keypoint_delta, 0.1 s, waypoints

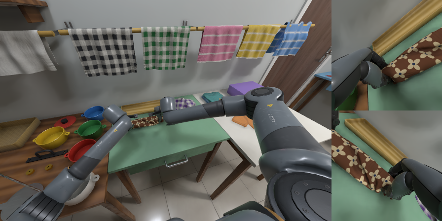R -44 522 528, -2 100 1, -34 -1 94, 0, tips 17 41 121, 25 59 124, 6 55 123, -14 43 56. L -245 520 474, -1 100 2, 32 2 -95, 0, tips 17 -43 121, 24 -57 124, 6 -53 123, -14 -43 57. Base. Head -17 40. Camera 1319, 0 64 77, 100 0 0

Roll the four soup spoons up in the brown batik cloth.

R500492504500500500500500500t502519492i499487495m500492496r500500500 L499490501503499496500499505t502483492i499513495m500508496r500500500 B500500500 E499500
